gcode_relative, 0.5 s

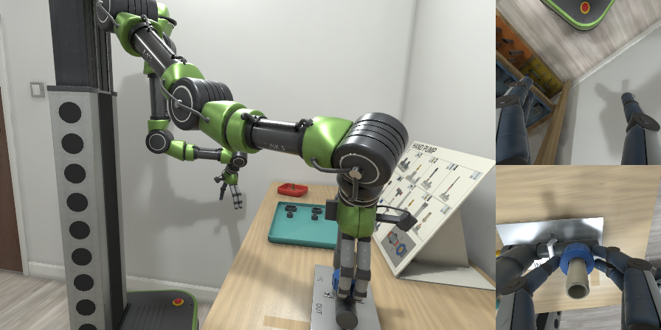R 528 -636 834, -1 -1 -100, -34 -94 2, 45, tips 0 -33 144, 12 29 146, -12 30 146. L 379 251 688, 0 0 -100, -50 87 0, 126, tips 0 75 145, 12 -74 147, -12 -74 147. Camera 306 -1046 1103, 12 98 -18, 99 -11 3

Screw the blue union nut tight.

T1 G91 G1 X-0.4 Y-0.4 Z0.1 A0.1 B0.0 C-30.9 S24.0
T1 M100 (thumb) 0.0 21.7 -7.7
T1 M100 (index) 0.0 -17.3 -5.1
T1 M100 (middle) 0.0 -16.6 -5.1
T2 G91 G1 X-0.1 Y0.0 Z0.0
